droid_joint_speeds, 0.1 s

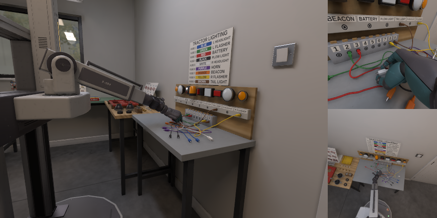R joints -24 69 70 -55 -26 116, 701 236 796, 45 43 -78, 78 -62 10, 7, tips 15 30 121, 15 70 123, 7 34 74, -8 29 68, -18 31 61. Torso joints 634. Base. Camera 334 -853 1074, 23 96 -17, 97 -23 2

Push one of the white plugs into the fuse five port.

[0.02, 0.07, -0.049, 0.13, -0.02, -0.15, 0.82, 0.000, 0.000, 0.000, -0.002, -0.012, 0.001, -0.005, -0.003, 0.015, 0.000, -0.002, 0.017, 0.002, -0.002, 0.011, 0.000, 0.000, 0.000, 0.00]
